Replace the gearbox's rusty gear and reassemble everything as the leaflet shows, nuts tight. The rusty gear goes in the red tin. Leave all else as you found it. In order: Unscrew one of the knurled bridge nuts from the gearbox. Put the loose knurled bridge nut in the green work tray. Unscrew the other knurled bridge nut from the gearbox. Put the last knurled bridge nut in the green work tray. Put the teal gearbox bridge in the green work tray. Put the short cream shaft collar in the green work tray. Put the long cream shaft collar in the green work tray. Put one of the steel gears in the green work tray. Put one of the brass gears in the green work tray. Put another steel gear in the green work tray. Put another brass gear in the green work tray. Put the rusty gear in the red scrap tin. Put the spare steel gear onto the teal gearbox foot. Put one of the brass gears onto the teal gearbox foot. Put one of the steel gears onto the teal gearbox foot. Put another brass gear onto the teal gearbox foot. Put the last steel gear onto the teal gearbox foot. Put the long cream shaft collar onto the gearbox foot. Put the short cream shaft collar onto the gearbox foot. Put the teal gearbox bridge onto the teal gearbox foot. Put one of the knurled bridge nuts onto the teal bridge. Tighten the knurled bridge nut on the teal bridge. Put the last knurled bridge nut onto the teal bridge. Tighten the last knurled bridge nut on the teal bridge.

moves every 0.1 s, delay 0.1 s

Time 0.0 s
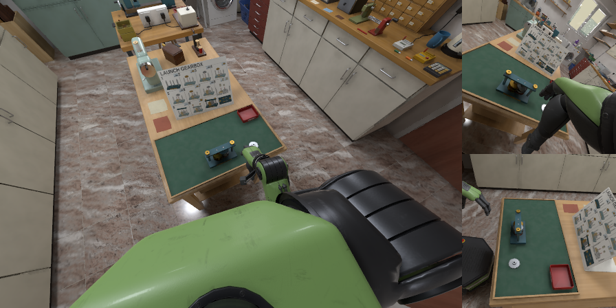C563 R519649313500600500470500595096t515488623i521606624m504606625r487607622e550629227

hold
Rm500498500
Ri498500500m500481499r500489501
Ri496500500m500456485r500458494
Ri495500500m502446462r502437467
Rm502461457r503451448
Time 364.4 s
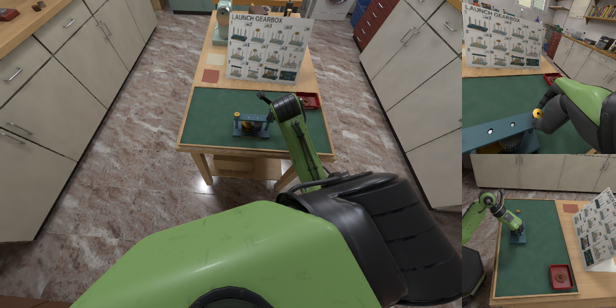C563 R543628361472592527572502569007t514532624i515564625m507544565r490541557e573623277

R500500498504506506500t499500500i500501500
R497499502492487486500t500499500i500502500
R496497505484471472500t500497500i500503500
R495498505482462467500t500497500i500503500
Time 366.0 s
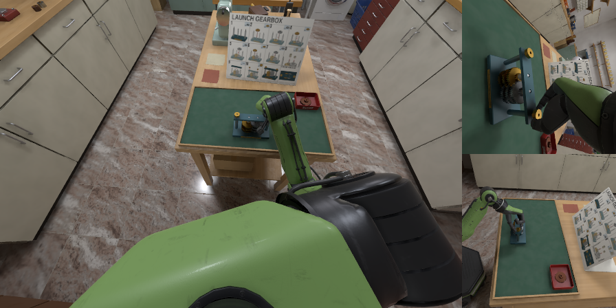C563 R542628361548586519452507588009t515530624i516564625m506543572r490540565e562625281

R505498502503547531500i502484495m500500497r500500497
R506498500506547530500m500500497r500500497
R506499499508546530500m500500497r500500497
R505500497512545531500
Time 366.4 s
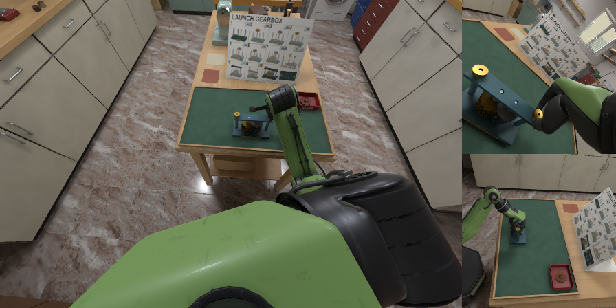C563 R542628361511599502516497599008t514531624i515564625m506544569r490540561e565623285

R505500496515544532500m500500497r500501497
R505501495518541534500
R504502494519536533500t502511497i502487496
R503501496512522522500t501504499i501496499m500500501r500499501
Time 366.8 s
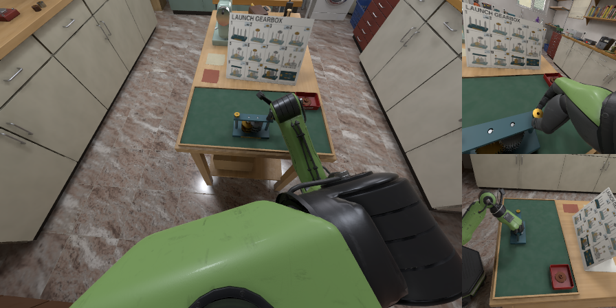C563 R543628361472592527572502569007t514532624i515564625m506544565r490541557e573623277

Rt500499500i500501500m500500502r500499502
Rt500499500i500502500
R500500500500500500500t500498500i500503500
R500500500t500496500i500504500
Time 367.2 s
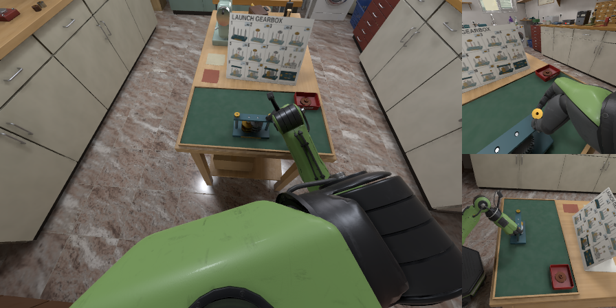C563 R543628361462582542583510555010t514530624i515566626m506543567r490540559e577623272

hold
Rm500500502r500500502
R499500500499498497500t501498500m500500504r500500504
R498499502491486485500m500500502r500500505
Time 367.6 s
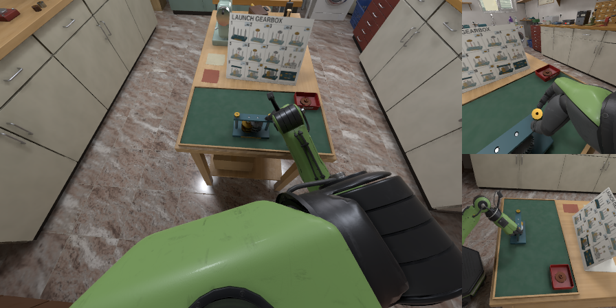C563 R543628361462582542583510555016t514526624i515570626m506543567r490540559e577623272

R497498505484472472500m500500502r500500504
R495498506482462467500i500499500m500500502r500500503
R495499504484458467500
R495499502487455468500m500500502
